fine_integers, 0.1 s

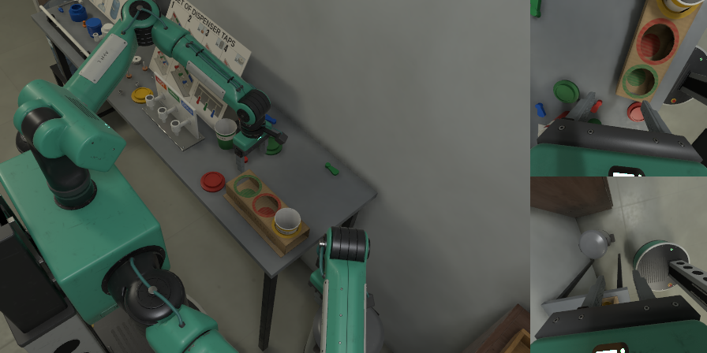R 403 -397 200, 0 1 -100, -100 0 0, 51. L 540 63 121, 1 0 -100, -99 -17 -1, 85. Base. Camera -11 -630 1189, 40 46 -79, 78 -62 4
40346,-39725,20023,-22183,22113,38,5102,54008,6284,12064,-23951,20219,-133,8549,0,0,0

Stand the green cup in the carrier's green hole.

40344,-39729,20025,-22182,22115,9,5102,54740,11075,11923,-25455,18279,-99,8549,0,-7,-3
